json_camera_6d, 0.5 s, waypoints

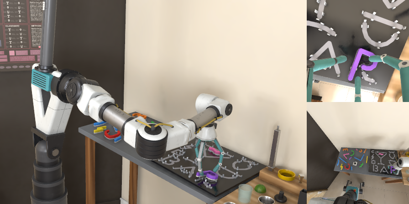R 219 284 1615, 2 95 31, 50 26 -83, 60, tips 0 -38 199, 32 19 199, -30 17 199. Base. Camera 833, 5 -94 -32
{"arm": {"position": [0.219, 0.284, 1.615], "rotation": [0.868, -0.171, 0.467, 0.496, 0.262, -0.828], "gripper": 0.060, "thumb": [0.000, -0.038, 0.199], "index": [0.032, 0.019, 0.199], "middle": [-0.030, 0.017, 0.199]}, "base": [0.000, 0.000, 0.000]}

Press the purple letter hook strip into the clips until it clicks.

{"arm": {"position": [0.227, 0.283, 1.625], "rotation": [0.983, -0.019, 0.183, 0.178, 0.352, -0.919], "gripper": 0.058, "thumb": [0.000, -0.035, 0.199], "index": [0.031, 0.018, 0.199], "middle": [-0.030, 0.017, 0.200]}, "base": [0.000, 0.000, 0.000]}
